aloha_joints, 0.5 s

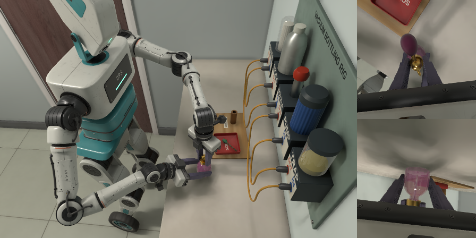R joints 14 46 -44 115 -151 29 -165, 504 -98 30, 67 57 -48, -65 76 -1, 60. L joints 86 -11 -91 51 87 -87 -58, 503 -98 91, 0 0 -100, 85 -52 0, 34. Torso joints 379. Base. Camera 641 -683 1012, -25 62 -74, 95 29 -8
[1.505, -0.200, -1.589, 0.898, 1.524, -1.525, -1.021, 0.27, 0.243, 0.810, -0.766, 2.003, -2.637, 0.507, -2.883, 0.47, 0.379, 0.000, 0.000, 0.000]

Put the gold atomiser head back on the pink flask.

[1.517, -0.203, -1.604, 0.893, 1.545, -1.520, -1.802, 0.39, 0.250, 0.815, -0.768, 2.006, -2.625, 0.507, -2.882, 0.36, 0.377, 0.000, 0.000, 0.000]
